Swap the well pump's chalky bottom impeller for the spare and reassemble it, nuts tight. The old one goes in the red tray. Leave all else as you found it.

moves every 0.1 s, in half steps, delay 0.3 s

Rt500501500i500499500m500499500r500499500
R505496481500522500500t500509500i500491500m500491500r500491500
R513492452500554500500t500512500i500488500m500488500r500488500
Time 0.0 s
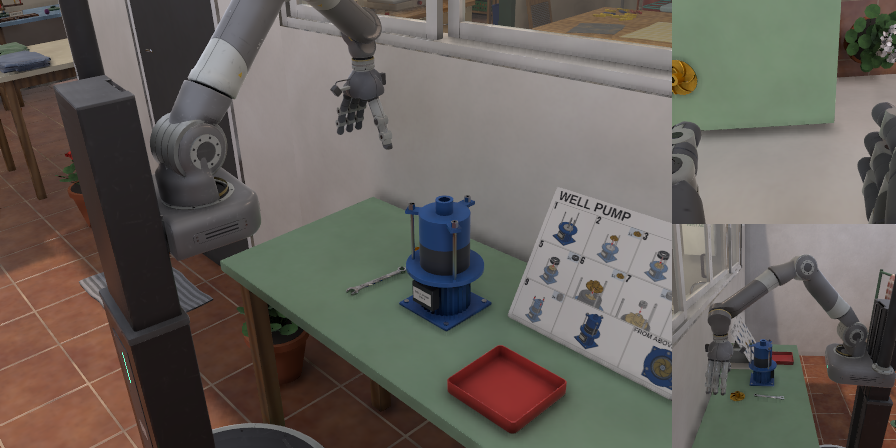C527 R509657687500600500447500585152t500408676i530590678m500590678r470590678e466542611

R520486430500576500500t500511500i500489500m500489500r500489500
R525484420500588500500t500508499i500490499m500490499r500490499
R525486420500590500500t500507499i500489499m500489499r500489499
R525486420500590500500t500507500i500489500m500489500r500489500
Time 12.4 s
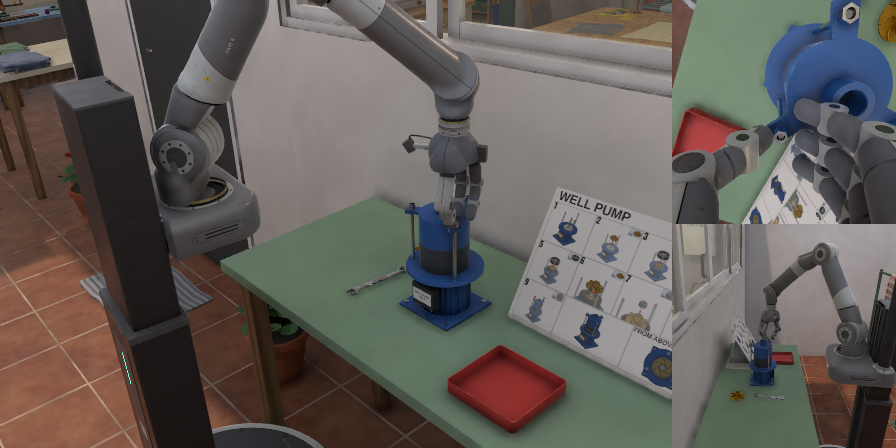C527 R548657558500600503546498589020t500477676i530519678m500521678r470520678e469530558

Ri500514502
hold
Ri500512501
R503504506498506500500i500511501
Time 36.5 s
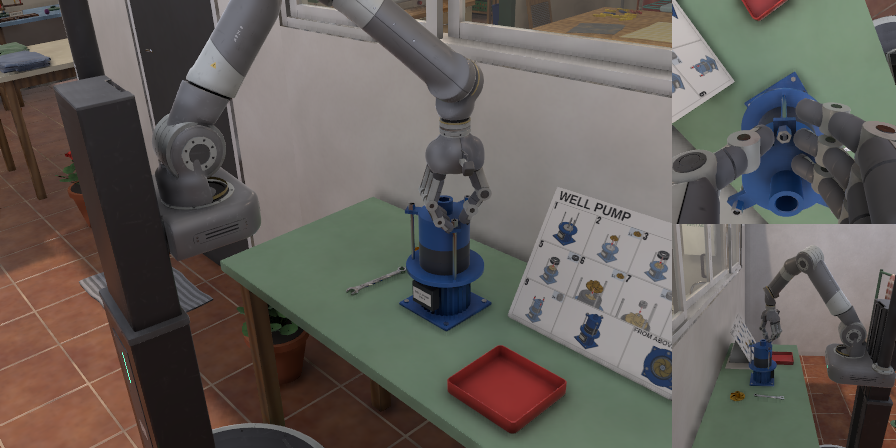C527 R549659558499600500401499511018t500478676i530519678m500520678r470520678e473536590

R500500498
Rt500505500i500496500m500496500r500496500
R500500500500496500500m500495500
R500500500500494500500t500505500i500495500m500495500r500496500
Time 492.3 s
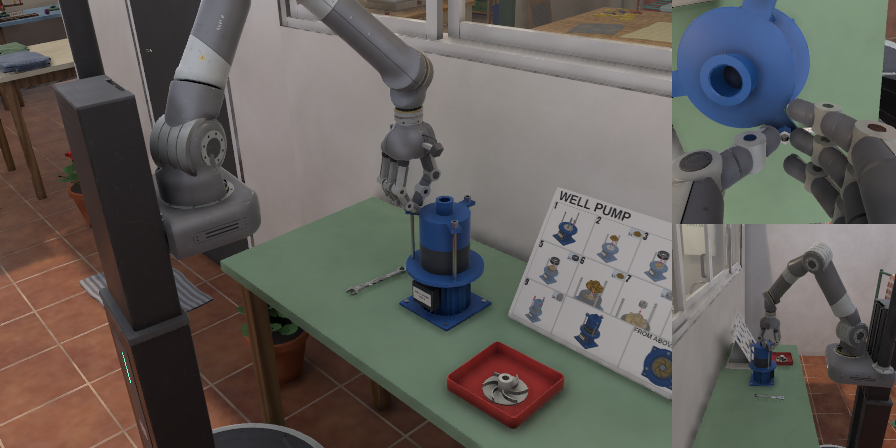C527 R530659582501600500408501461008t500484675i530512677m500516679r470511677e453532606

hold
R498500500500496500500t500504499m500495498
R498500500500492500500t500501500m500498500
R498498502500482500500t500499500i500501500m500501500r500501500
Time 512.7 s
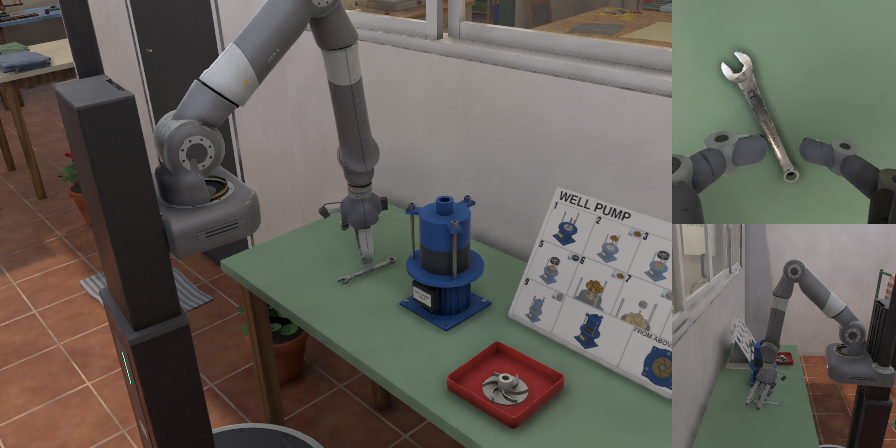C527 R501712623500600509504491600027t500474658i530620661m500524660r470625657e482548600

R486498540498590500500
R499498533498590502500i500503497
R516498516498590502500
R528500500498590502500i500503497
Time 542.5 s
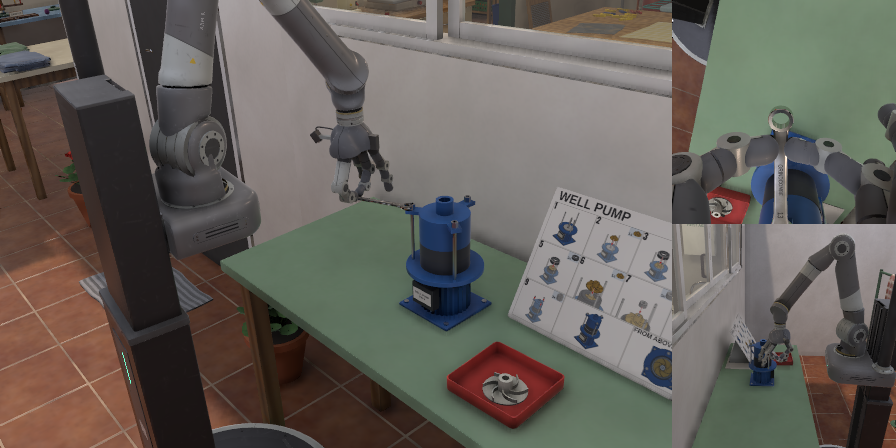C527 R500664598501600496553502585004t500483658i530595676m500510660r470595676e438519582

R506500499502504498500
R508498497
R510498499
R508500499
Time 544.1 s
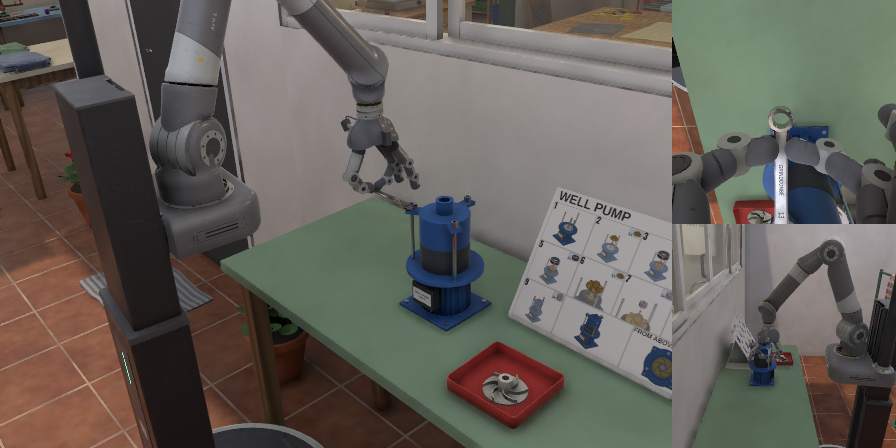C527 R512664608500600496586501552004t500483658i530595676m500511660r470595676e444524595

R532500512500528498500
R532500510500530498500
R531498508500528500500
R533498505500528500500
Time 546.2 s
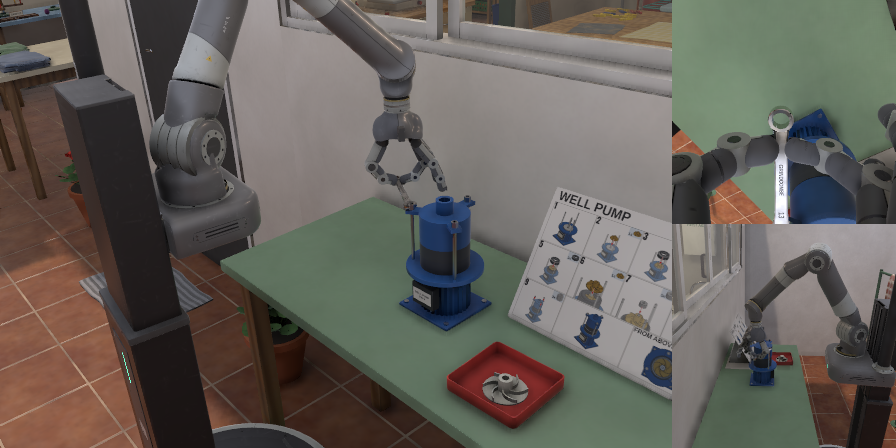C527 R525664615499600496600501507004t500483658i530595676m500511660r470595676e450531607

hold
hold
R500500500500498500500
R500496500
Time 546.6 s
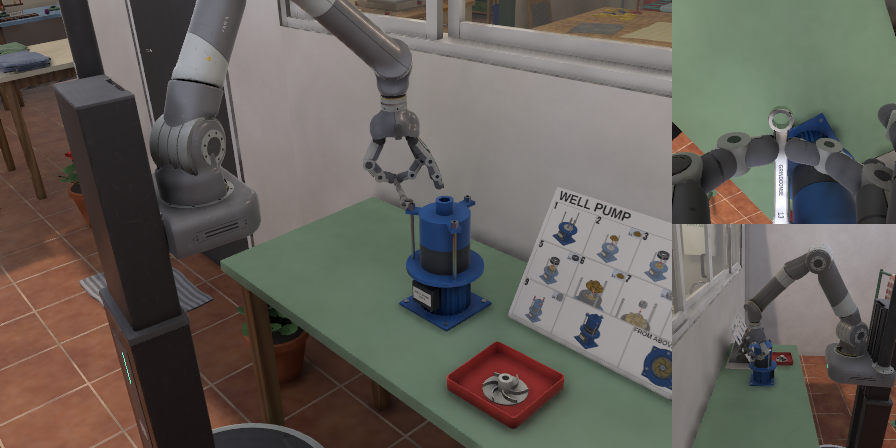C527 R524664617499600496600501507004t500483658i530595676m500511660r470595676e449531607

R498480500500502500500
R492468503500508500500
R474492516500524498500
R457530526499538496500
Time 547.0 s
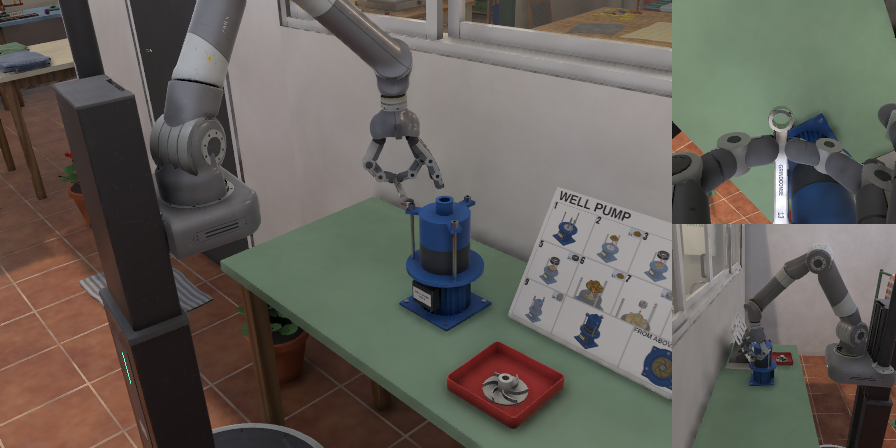C527 R524662617499600496600501507004t500483658i530595676m500511660r470595676e449530606

R461566526501546494500e486522546
R474588516501548494500e503538560
R485596506499548494500
R491596505499548494500
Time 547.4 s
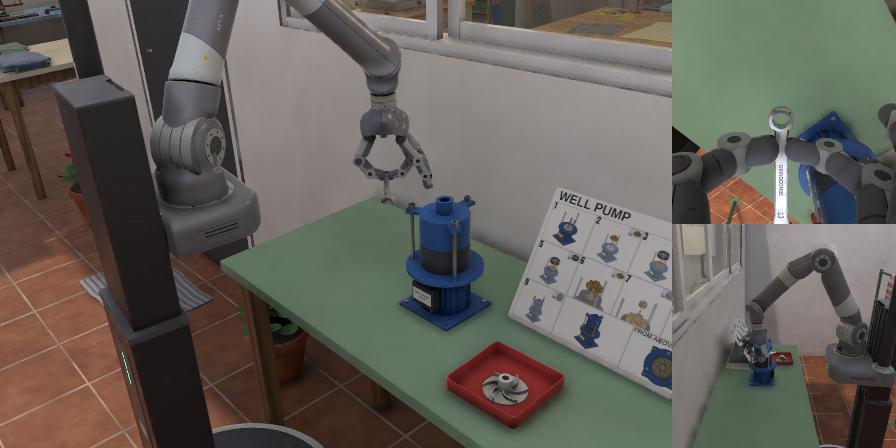C527 R517667622501600497598498482004t500483658i530595676m500511660r470595676e444531611

R493596505501548494500
R494598503499548494500
R498598500499548492500
R498598502499546492500
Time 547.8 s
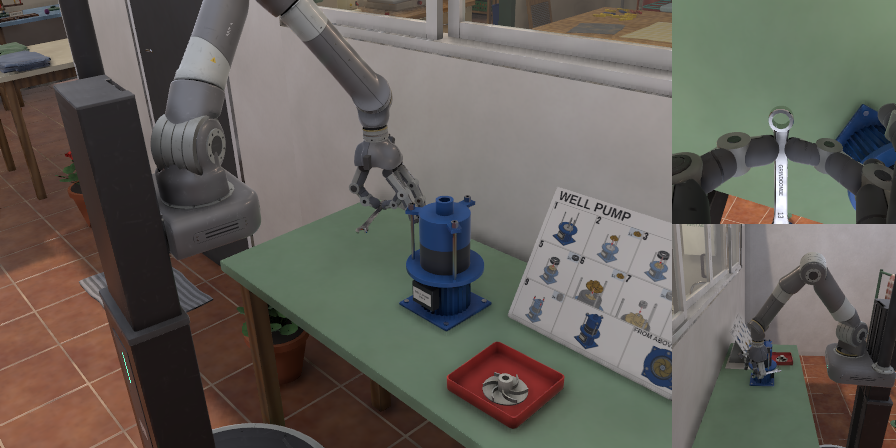C527 R514689623503600495585495447004t500483658i530595676m500511660r470595676e449543625

R498590500499544494500
R500580500497538494500
R500562502499526496500
R500544500500514498500e513536518
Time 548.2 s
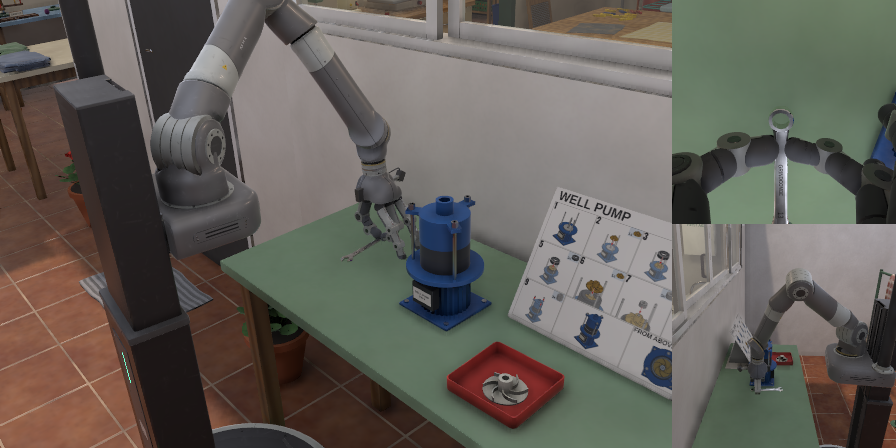C527 R514712623505599491557490419004t500483658i530595676m500511660r470595676e455559637

R500528500e511524508
R498520500e508514503
R500514500e508510501
R502512498e508508501
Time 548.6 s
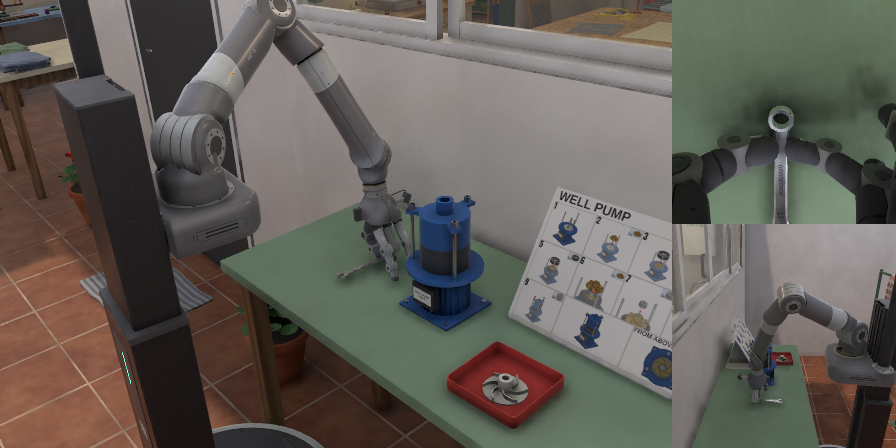C527 R514721624506599490549488414004t500483658i530595676m500511660r470595676e458569642

R500508500e508506499
Re502502500
Rt500503498i500502499m500496497r500502499
R500502500t500502499i500507497m500496498r500507497
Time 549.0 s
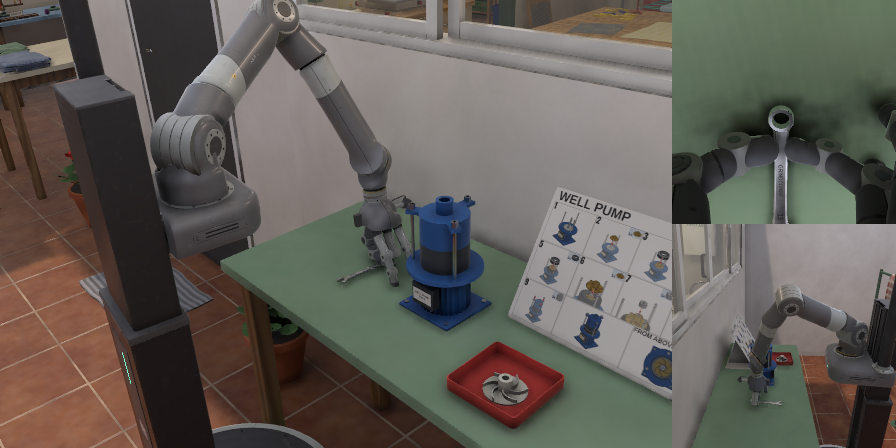C527 R514723624506599490549488414004t500483658i530595676m500511660r470595676e459570642

R500500500500500500500i500509496r500509495
Rt500502499i500510495r500510495
hold
Ri500505497r500505497
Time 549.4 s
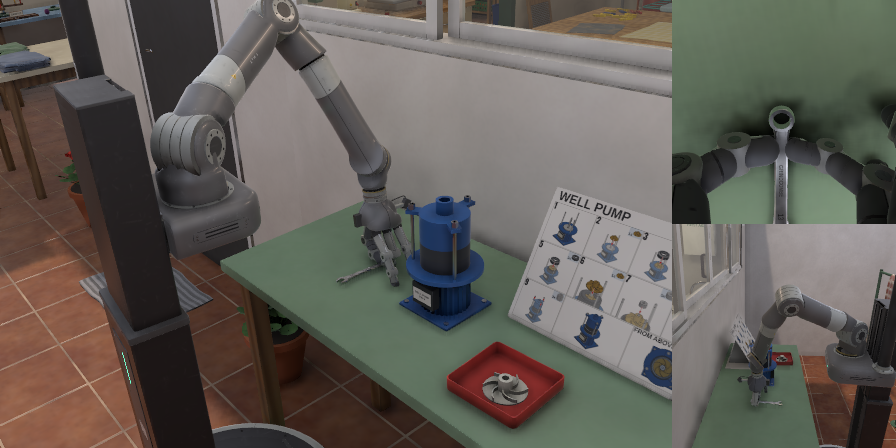C527 R514723624506599489550488414004t500484658i530601673m500511660r470600673e458571642

Rm500496498
Rt500501499i500499500m500498499r500499500
R500502500502500500500t500499500i500498501m500501500r500498501
Rt500498500m500502500
Rt500496500i500499501m500503500
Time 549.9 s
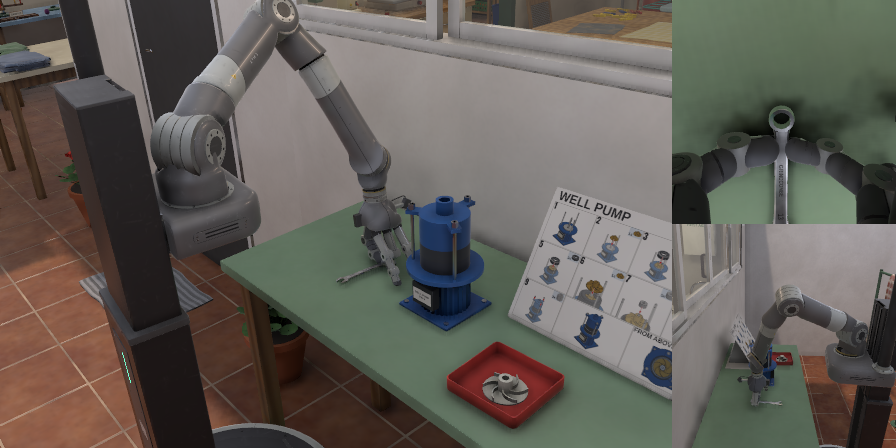C527 R514723624506599489550488414004t500484658i530608670m500511660r470608669e458571642

Rt500495500m500505500
Rt500491500i500507495m500511500r500508496
Rt500491502i500513491r500513492
Rt500491502i500515490r500514490
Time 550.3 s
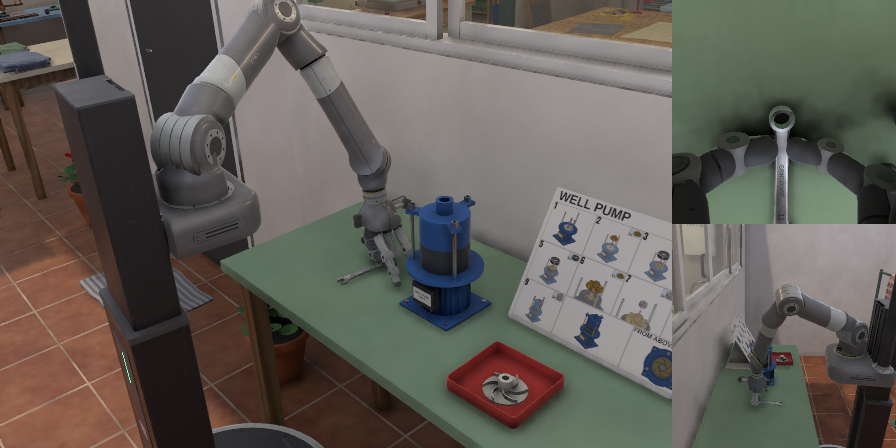C527 R514723624506599490549488414008t500481657i530606671m500513660r470606670e459570642

Rt500493502i500511492
Rt500494501i500507494r500505496
Ri500504496r500503497
Rr500505496
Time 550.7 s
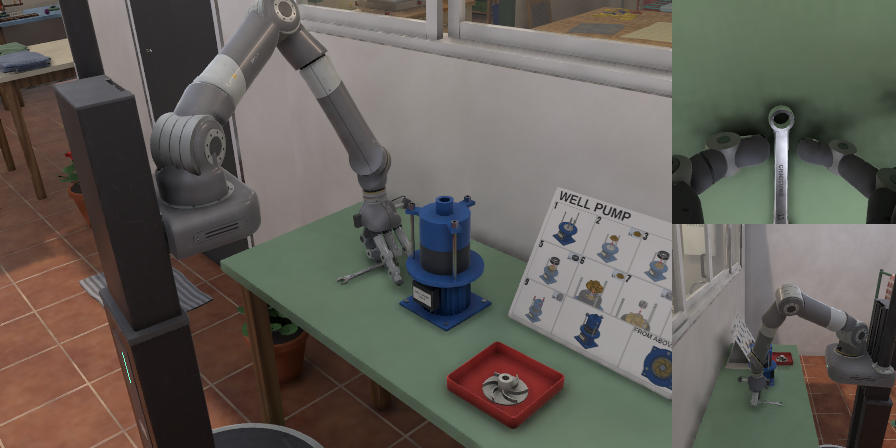C527 R514723624506599490550488414027t500473658i530620661m500523660r470618663e459570642

Rr500505496
R500500500t500498501i500501499r500508493
R498478500500496500500t500499502r500505496
R498452500500486500500t500500501
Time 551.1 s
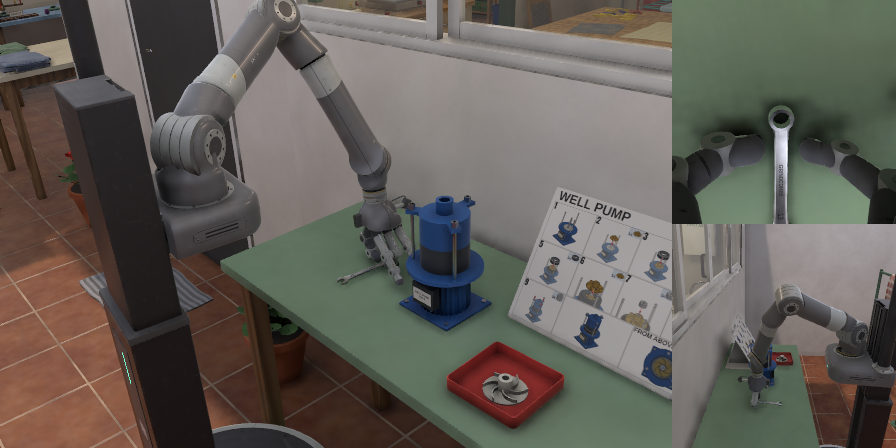C527 R514723624506599490550489414029t500471657i530624657m500524660r470619662e459570641

R492454501500458502500t500504500
R484472504501428504500
R480486505501412504500
R479488507502408502500
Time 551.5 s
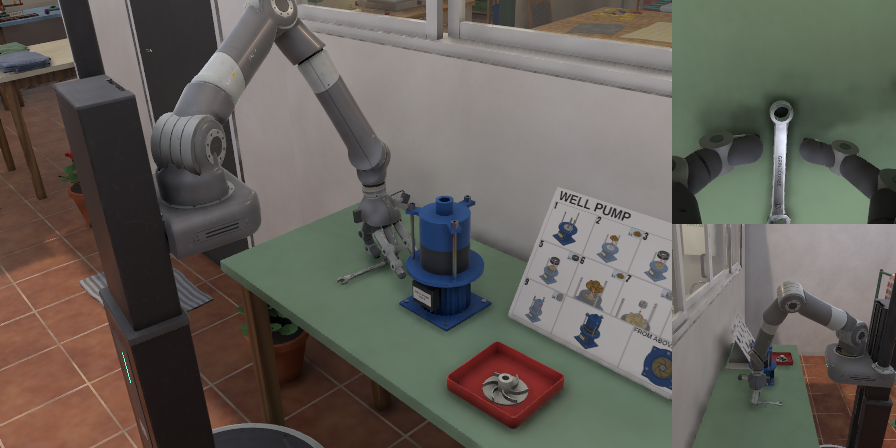C527 R513717624507599491557489419030t500470659i530624657m500524660r470624657e458562638

R477490507503408504500
R477490505501408504500
R479490505499408504500
R478488503499410504500
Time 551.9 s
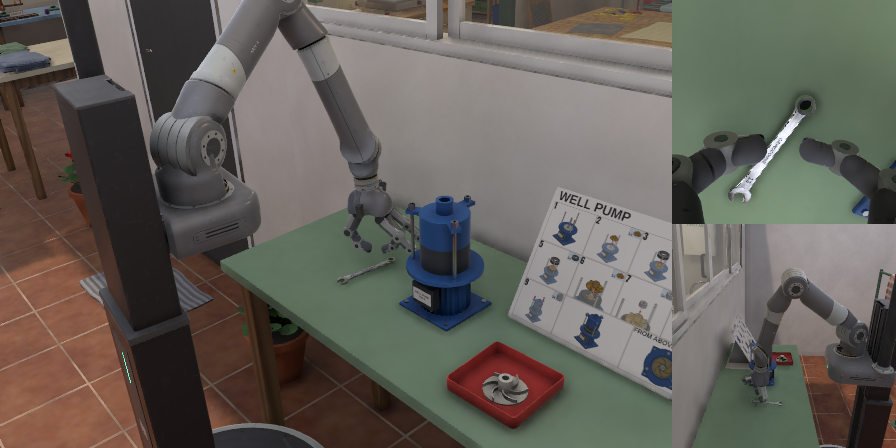C527 R509713625509600498596491472027t500473658i530624657m500524660r470625657e466552624

R479488495499410504500
R484488488499408504500
R493488481499410504500
R497488476497410505500
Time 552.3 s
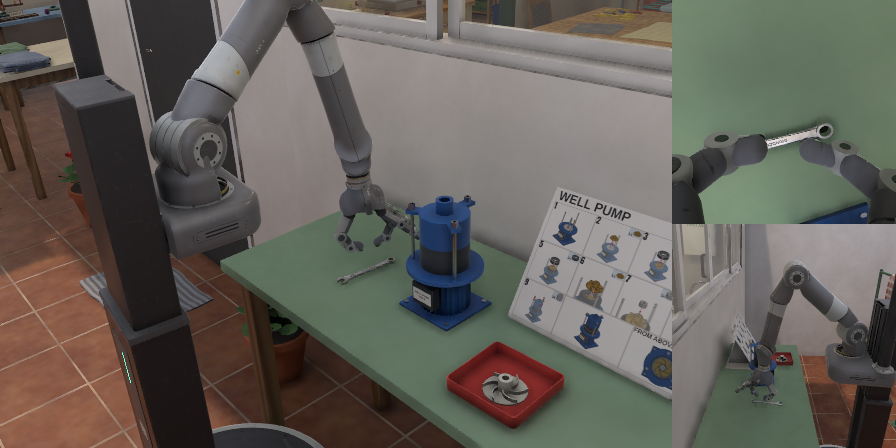C527 R504711626506600502590493542027t500474658i530624657m500524660r470625657e471547614

R501492476496410503500
R503498475496410503500
R503506477496408501500
R504516483496410501500
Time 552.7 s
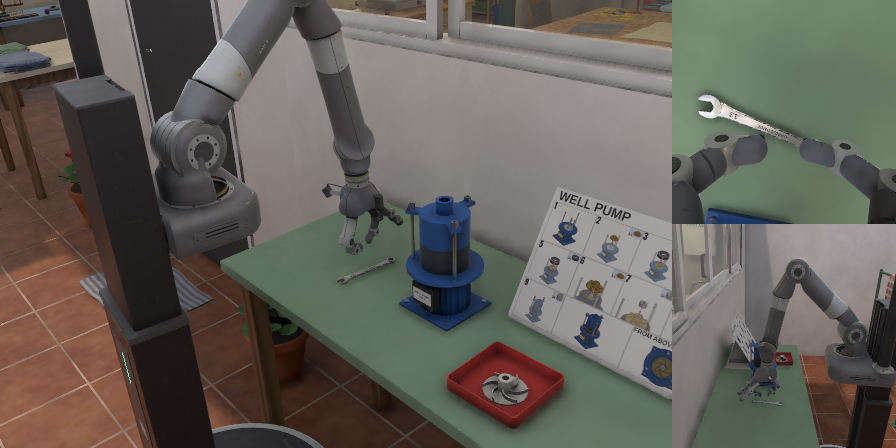C527 R502708621502600503533497594027t500474658i530624657m500524660r470625657e476545604

R501522490496416501500
R501526496498424500500
R500520498498452498500
R500508500500484498500
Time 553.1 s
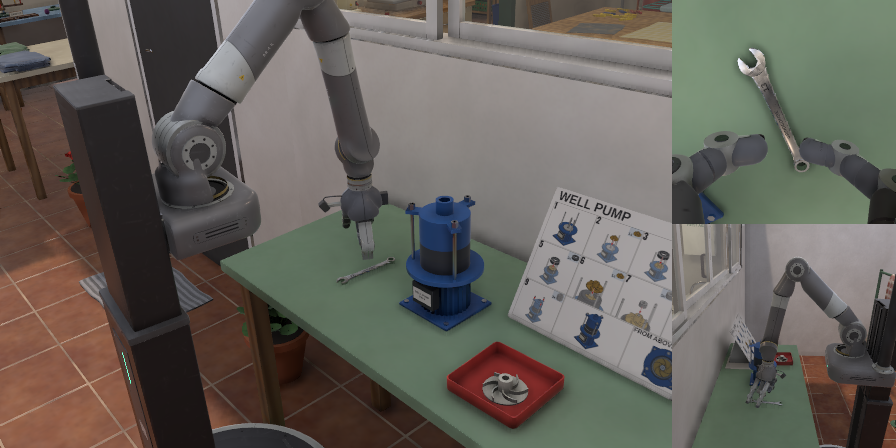C527 R503711618500600501465499594027t500474658i530624657m500524660r470625657e481547600

R498500500500498500500
hold
hold
R500524500
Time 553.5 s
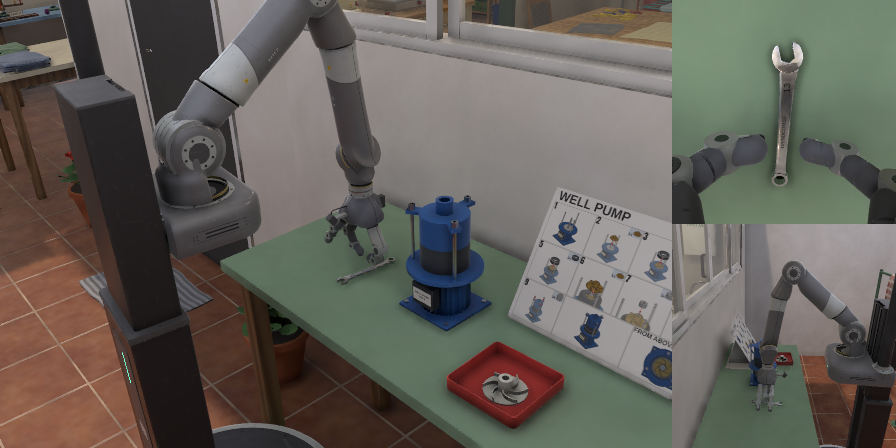C527 R502714617500600500445500583027t500474658i530624657m500524660r470625657e483549600

R498548500
R500552500
R502538500
R498518500
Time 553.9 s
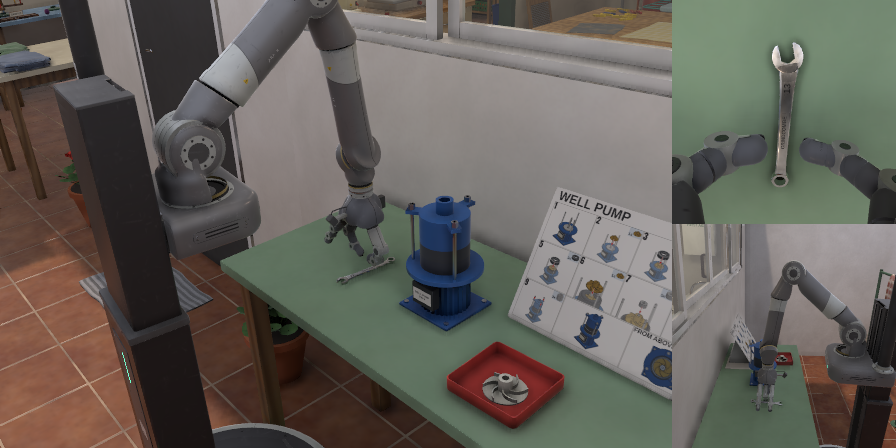C527 R502717617500600500445500584027t500474658i530624657m500524660r470625657e486554603

hold
R500502500
Rt500501500
R500502500t500503500m500496500
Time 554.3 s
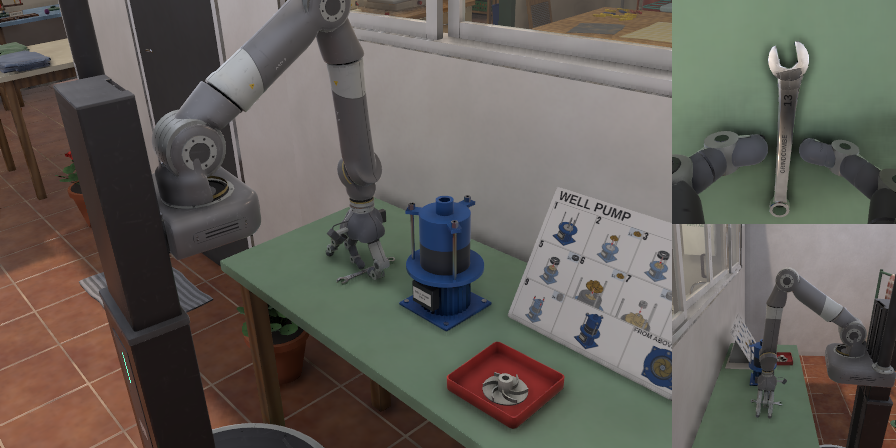C527 R502724617500600500445500584026t500474658i530624657m500523660r470625657e488558605

Rt500504500m500495500
Rt500504500
Rt500504500m500495500
Rm500495500
Rt500503500
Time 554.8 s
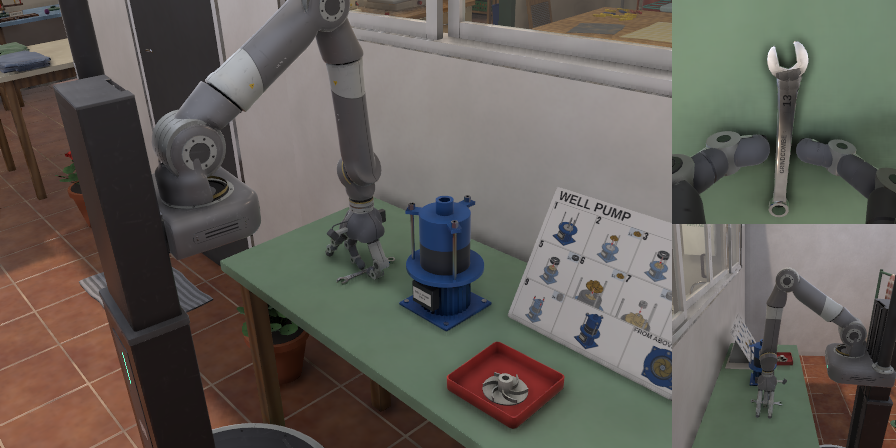C527 R502724617500600500445500584019t500477658i530624657m500519660r470625657e488558606

Rt500503500m500496500
Rt500504500m500496500
Rt500504500m500496500
Rt500504500m500496500
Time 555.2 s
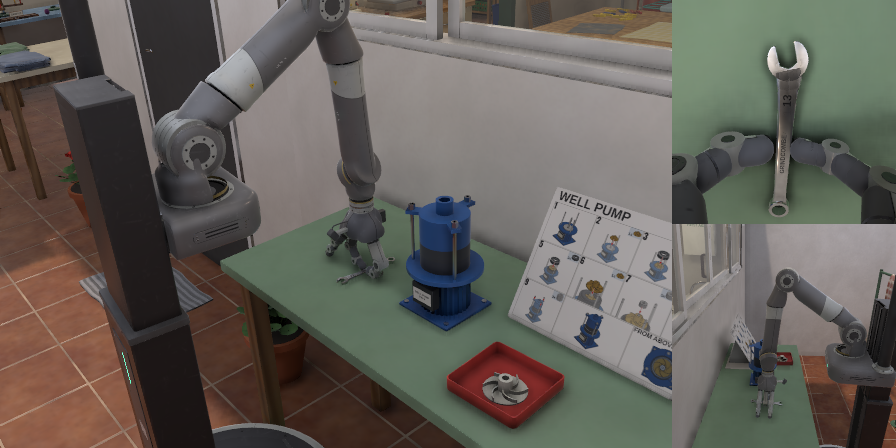C527 R502724617500600500445500584012t500479658i530624657m500515660r470625657e488558606

Rt500499500m500499500
Rt500501499i500498502m500497498r500498502
Rt500502498i500496504m500496497r500495505
Rt500503499i500494505m500495498r500493506
Ri500493506
Ri500492506m500496499r500495504
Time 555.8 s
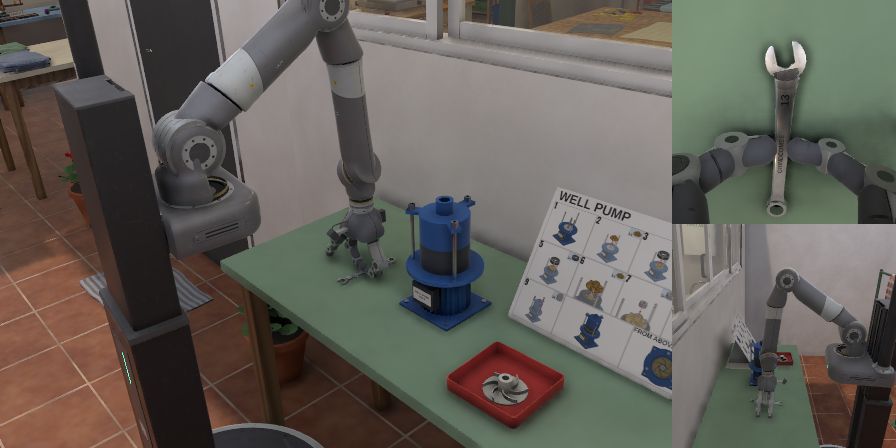C527 R502724617500600500445500584007t500481657i530624657m500512659r470624658e488558606

Ri500492506r500495504
R500500500
R500484498i500492505r500495504
R503466493
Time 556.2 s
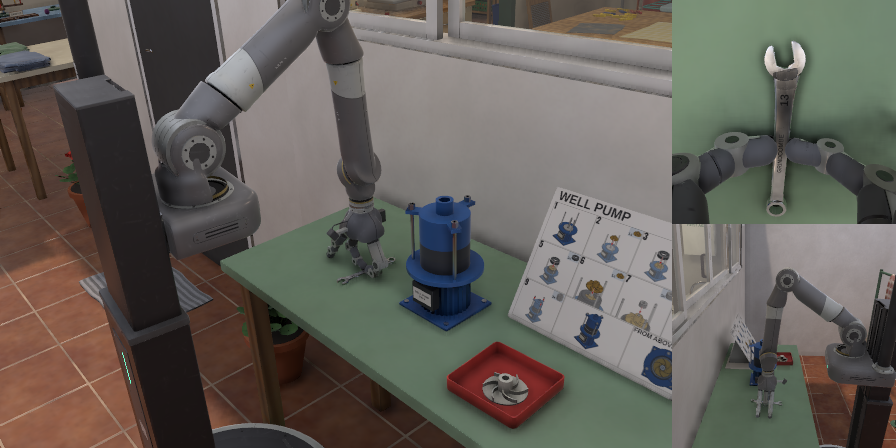C527 R502724618500600500445500584006t500482657i530618662m500511659r470619662e488558605

R511456476504502501500e497464448
R520460457511502507500t500503499i500498502m500495498e517468409
R528482443511500508500e537490392
R528508441511500508500e544514397
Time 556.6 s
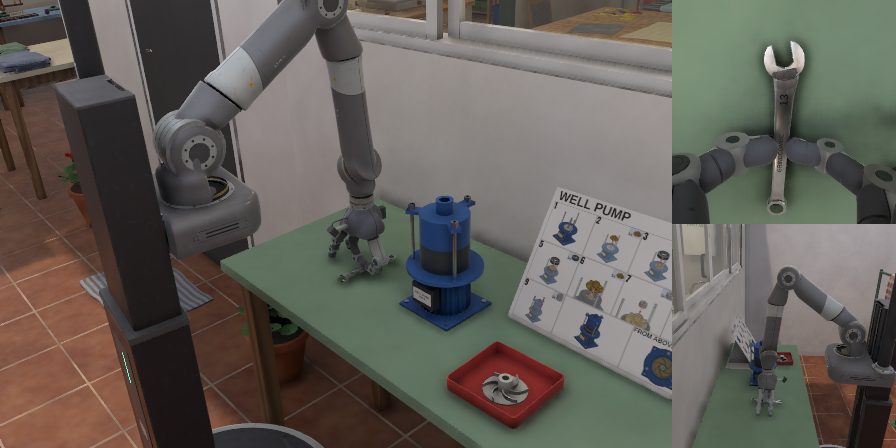C527 R503719617500600501445499584005t500482658i530610667m500511660r470615666e487552599

R517524463e539526434
R506526487e527526474
R502524498t500505498i500499501m500494497e518522497
R500518500i500496502r500498501e511516505
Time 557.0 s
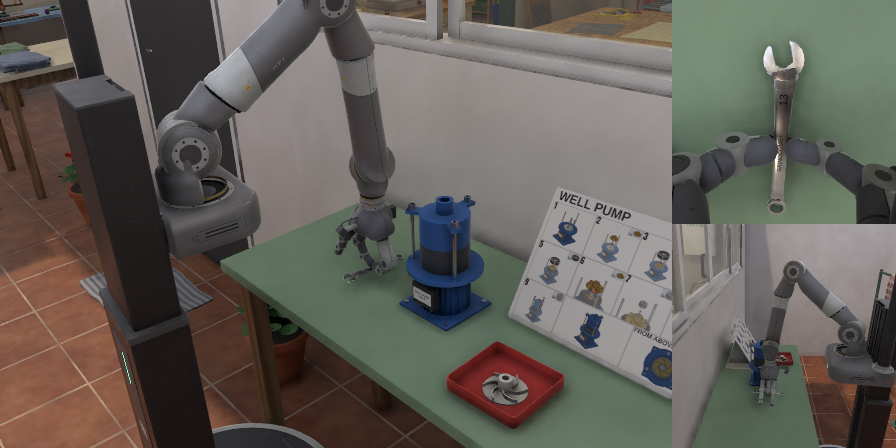C527 R508718605494599509446489584005t500482658i530609669m500511660r470614666e495554580

R500514500502500500500i500495503m500493496r500497502e507514507
R500514500t500506497i500495503m500492496r500495503e507512505
Ri500494503m500491495r500493504
R500502500t500505497i500494503m500492495r500493505
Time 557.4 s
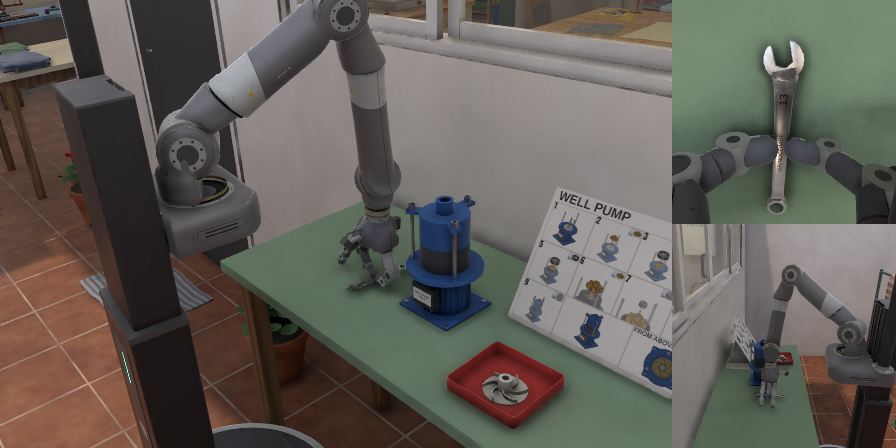C527 R508722605494599509446489584005t500483658i530607670m500511660r470613667e498557580

Rt500504498m500492495r500493504
hold
Ri500498501m500493496r500499500
Rt500501500i500499500m500497499r500503498
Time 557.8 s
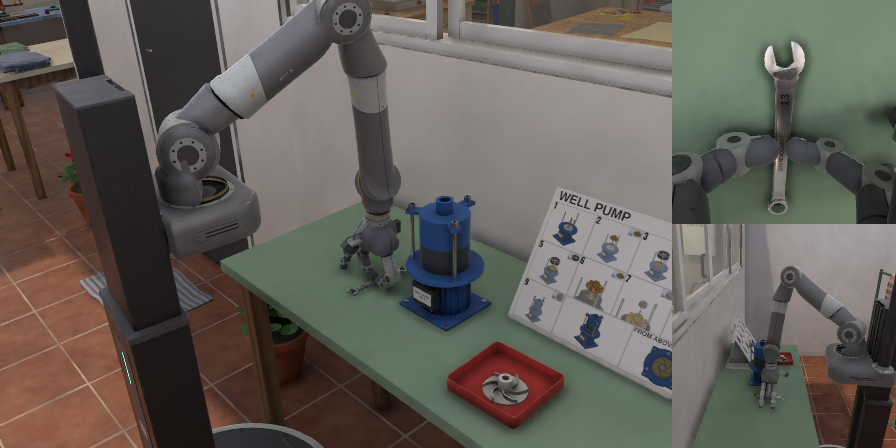C527 R508723605494599510446489584005t500483658i530600674m500511661r470606671e498558580

Rt500499500i500501500m500501500r500504498
Rt500498500i500501500m500502500
Rt500496500m500504500
Rt500495500m500505500
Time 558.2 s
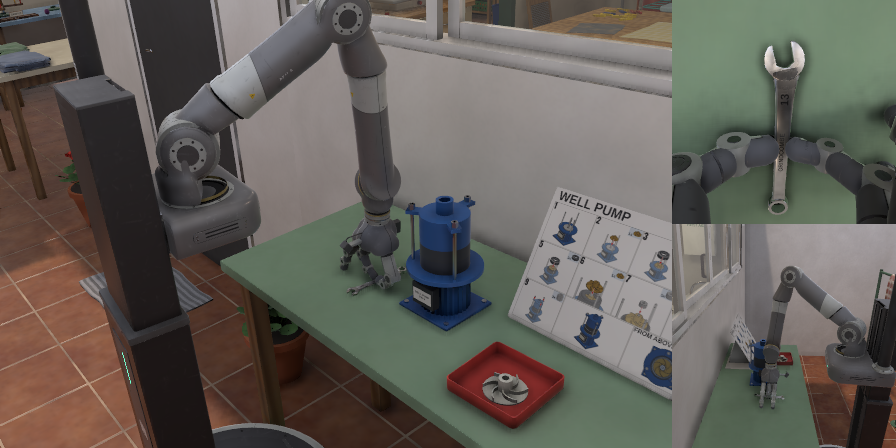C527 R508723605494599510446489584005t500483658i530600674m500512661r470605672e498558580

Rt500490500i500506496m500511499r500509494
Rt500490500i500517489r500513490
Rt500490501i500521485r500513491
Rt500493501r500511491
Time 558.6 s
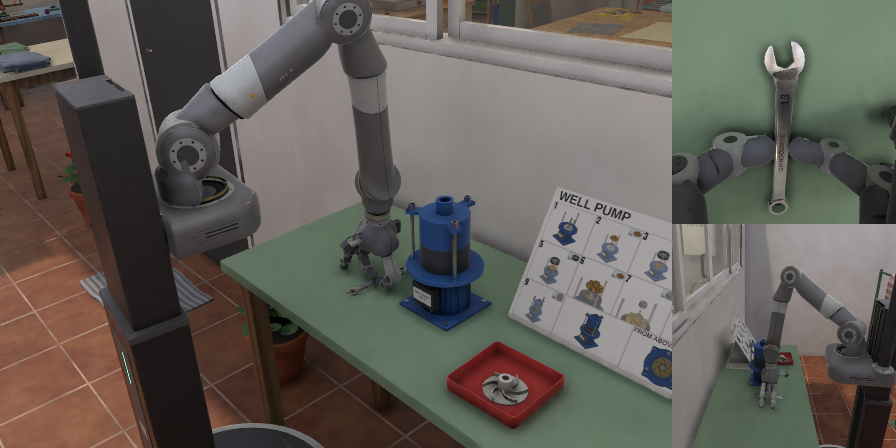C527 R508723605494599510446489584019t500477657i530603672m500519660r470610669e498558580

Rt500495501i500510492r500507494
hold
Ri500503498r500503498
hold
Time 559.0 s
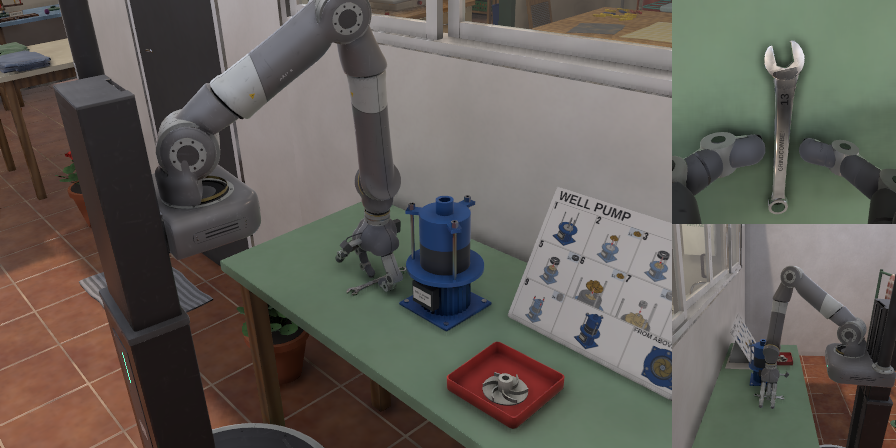C527 R508723605494599510446489584030t500471657i530622659m500524660r470622659e498558580

R500496500t500499501
R500474500
R500454500t500503501
R498464498t500505500
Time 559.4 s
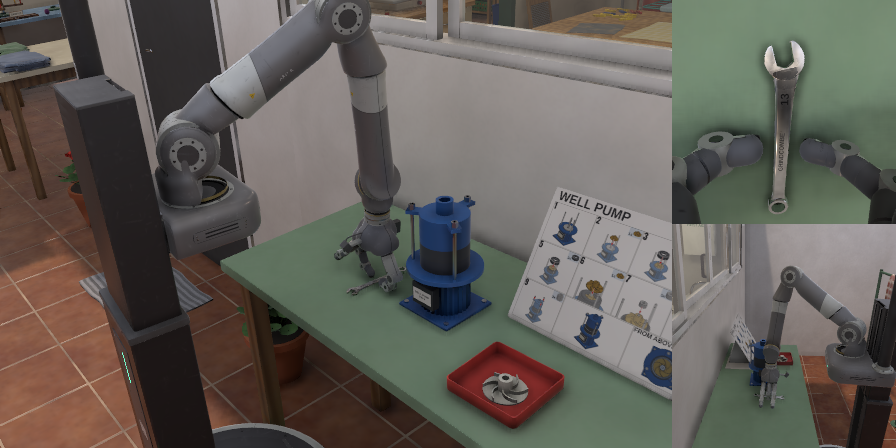C527 R508722605494599510446489584032t500469658i530625657m500524660r470625657e498558580

hold
hold
hold
R495480509496500499500
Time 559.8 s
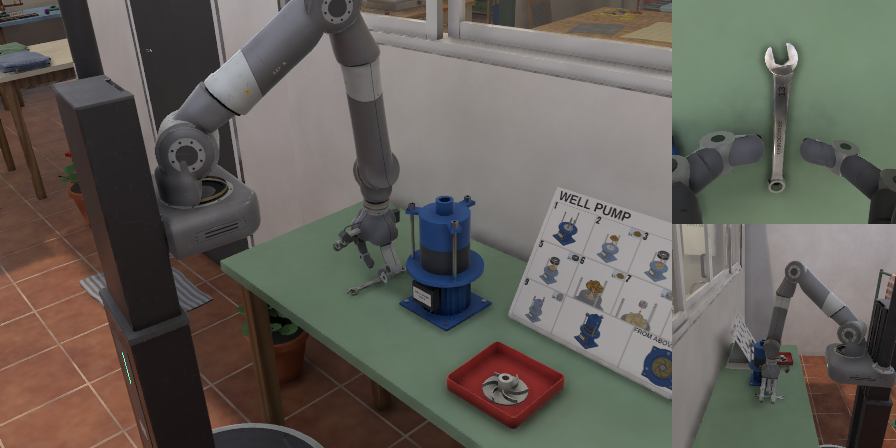C527 R508716604495599510446489584028t500473658i530625657m500524660r470625657e494552578

R489460520493500497500
R482446529491500495500
R480440529491500495500
R482440529491500493500
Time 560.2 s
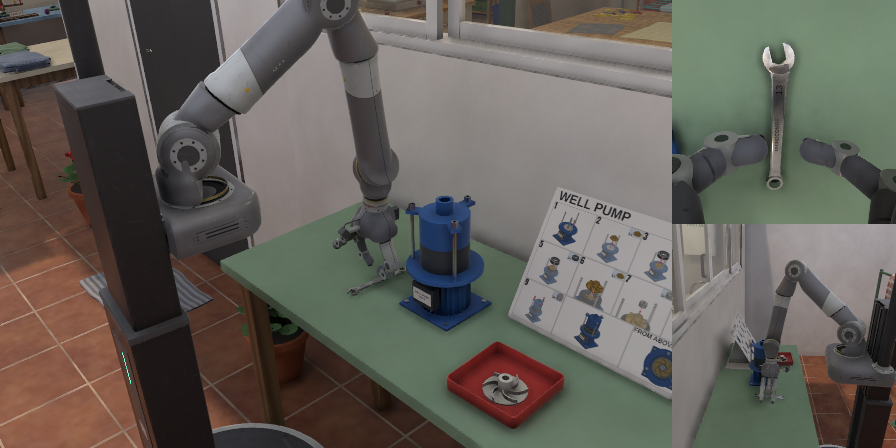C527 R507712607496600508446491584027t500474658i530625657m500524660r470625657e490549582

R483448525491500495500
R490470518
R497490507498500500500
R502500500498500500500
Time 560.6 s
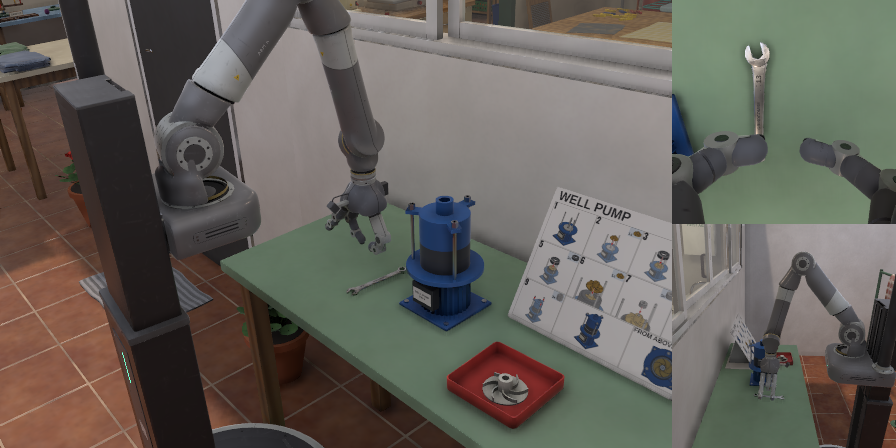C527 R503700612500600501446499584027t500474658i530625657m500524660r470625657e475538590

hold
hold
hold
hold
